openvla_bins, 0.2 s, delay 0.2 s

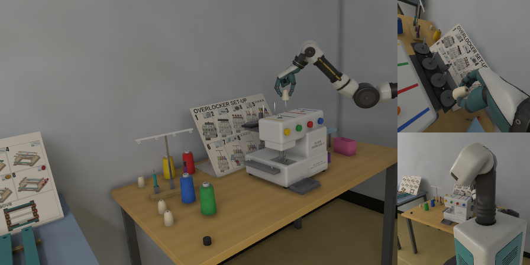R 417 -186 1409, 10 96 27, -89 -3 45, 23, tips 15 29 124, 24 68 125, 6 67 125, -10 43 56, -22 42 50. Base. Camera 1277, -10 -96 -25

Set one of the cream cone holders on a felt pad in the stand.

130 148 133 128 128 128 22 128 128 128 128 128 128 128 128 128 128 128 128 128 128 128 128 128 128
